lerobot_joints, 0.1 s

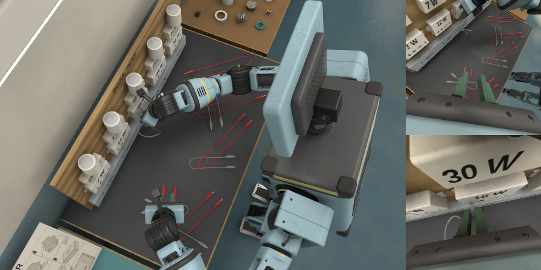R joints 83 -5 -56 67 23 -89 53, 639 34 162, 53 -1 -85, 0 -100 1, 11. L joints 113 88 -84 124 116 -64 -33, 404 309 292, 27 -57 -77, -91 -41 -1, 24. Torso joints 460. Base. Camera 219 489 1446, 13 -34 -93, -92 -39 1
{"right_j1.pos": 82.7, "right_j2.pos": -4.6, "right_j3.pos": -56.4, "right_j4.pos": 67.0, "right_j5.pos": 22.6, "right_j6.pos": -89.1, "right_j7.pos": 52.7, "right_grip.pos": 10, "left_j1.pos": 113.5, "left_j2.pos": 88.0, "left_j3.pos": -83.5, "left_j4.pos": 123.6, "left_j5.pos": 115.7, "left_j6.pos": -64.0, "left_j7.pos": -33.0, "left_grip.pos": 22, "t1.pos": 460.1, "forward.pos": 0.0, "left.pos": 0.0, "turn_left.pos": 0.0}

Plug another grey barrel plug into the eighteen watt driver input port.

{"right_j1.pos": 83.3, "right_j2.pos": -5.0, "right_j3.pos": -56.4, "right_j4.pos": 64.5, "right_j5.pos": 21.9, "right_j6.pos": -86.7, "right_j7.pos": 52.0, "right_grip.pos": 0, "left_j1.pos": 113.4, "left_j2.pos": 87.7, "left_j3.pos": -83.6, "left_j4.pos": 123.2, "left_j5.pos": 115.7, "left_j6.pos": -64.0, "left_j7.pos": -33.1, "left_grip.pos": 22, "t1.pos": 460.2, "forward.pos": -0.1, "left.pos": 0.0, "turn_left.pos": 0.0}
